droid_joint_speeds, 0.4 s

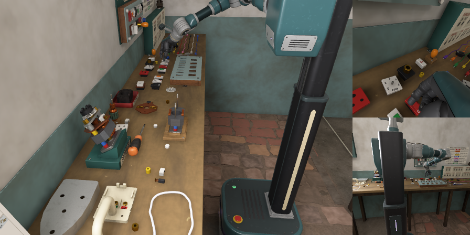R joints 84 71 -111 94 -139 54 -63, 571 -430 898, 27 14 -95, 46 -89 0, 15, tips 15 25 125, 15 68 126, 6 43 74, -10 40 66, -21 39 60. Torso joints 734. Base. Camera 347 1040 1375, 9 -86 -51, -100 -10 0

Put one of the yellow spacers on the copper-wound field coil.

[-0.17, -0.11, 0.09, -0.76, 0.23, -0.32, -0.07, 0.85, 0.000, 0.000, 0.000, 0.000, 0.000, 0.000, 0.000, 0.000, 0.000, 0.000, 0.000, 0.000, 0.000, 0.000, 0.000, 0.001, 0.000, 0.000, 0.000]
